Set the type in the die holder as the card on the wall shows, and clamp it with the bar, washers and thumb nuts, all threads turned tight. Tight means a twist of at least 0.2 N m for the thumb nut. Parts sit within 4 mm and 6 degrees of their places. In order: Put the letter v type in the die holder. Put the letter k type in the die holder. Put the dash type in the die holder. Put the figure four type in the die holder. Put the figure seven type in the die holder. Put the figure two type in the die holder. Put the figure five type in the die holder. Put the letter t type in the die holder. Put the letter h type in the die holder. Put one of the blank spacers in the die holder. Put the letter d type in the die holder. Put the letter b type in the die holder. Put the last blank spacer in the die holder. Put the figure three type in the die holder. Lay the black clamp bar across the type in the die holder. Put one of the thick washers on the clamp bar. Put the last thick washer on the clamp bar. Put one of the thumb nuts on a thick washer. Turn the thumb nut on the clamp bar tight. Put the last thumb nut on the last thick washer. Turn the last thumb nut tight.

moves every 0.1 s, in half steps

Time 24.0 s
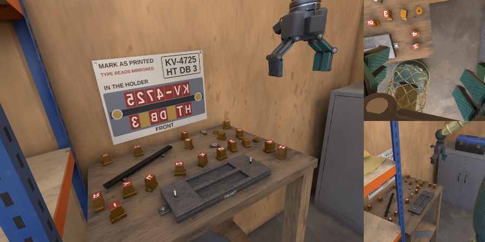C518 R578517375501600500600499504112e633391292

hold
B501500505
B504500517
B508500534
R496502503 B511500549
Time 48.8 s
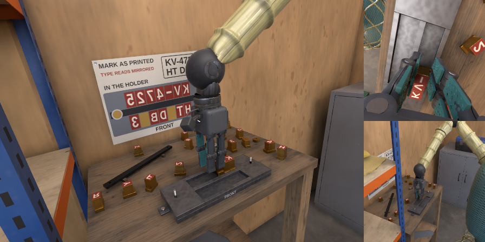C518 R513564354500600500456500590023e607434372

R502510502e498504504
R504508502
hold
hold
R502502502500500500510
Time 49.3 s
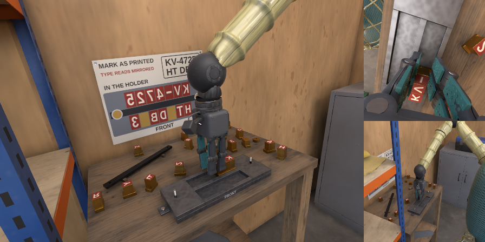C518 R513566354500600500455500589023e607434373

hold
hold
hold
R498496498
R498476500
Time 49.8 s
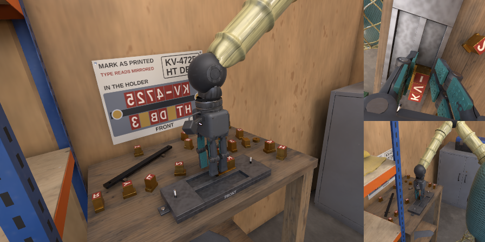C518 R513566354500600500455500589033e607435373

R502458502500502500500
R513458508500514500500
R528472516500528500500e538482489
R546484532500548500500e550480486
R565490545500566500500e559474481
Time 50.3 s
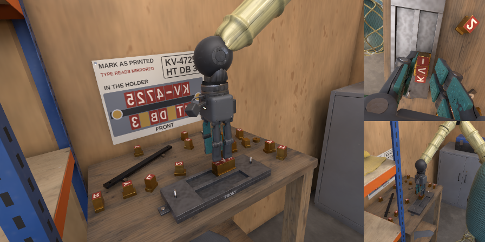C518 R519557358500600500476500597033e617429369

R578492551500578498500e564470476
R582494553500582498500e562470474
R584498555500586498500e560470472
R585502557500586498500e554472471
R583506557500586500500e548474470
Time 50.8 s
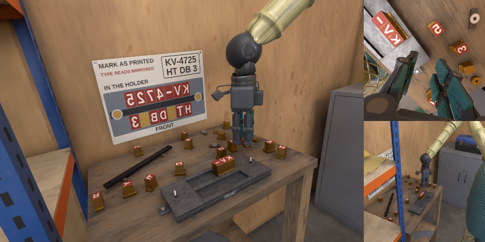C518 R542556373500600500551500586033e634421362

R582508555500584500500e540476471
R580510553500582498500e530480474
R570514547500574498500e519484480
R552518537500554498500e506490489
R535518525500536498500e497494496
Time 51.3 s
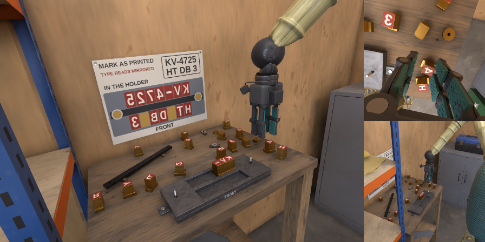C518 R562560386499600500594501533033e643417357

R517512512500518498500e492496497
R504502502e494496497
Re496498499
hold
hold
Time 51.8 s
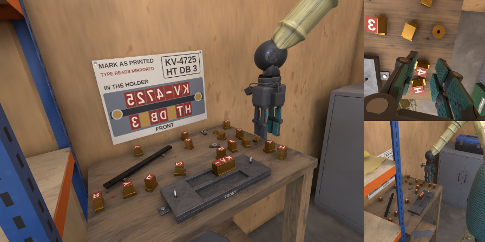C518 R565561388500600500597500525033e642417356

hold
R498500500
hold
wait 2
R498512498500502500500
R499526496
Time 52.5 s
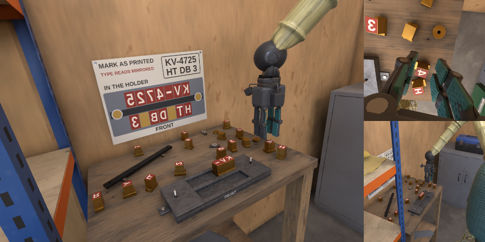C518 R564562388500600500597500525033e641417357

R498528498
R498524498e489510511
R500516498e493508507
R500508500e496504503
R500504500e498500502
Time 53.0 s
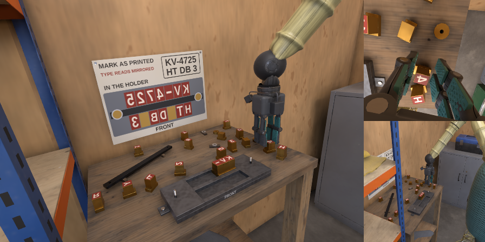C518 R564568388500600500597500524033e637419359

Re500500502
hold
hold
R498498500500500500466
hold
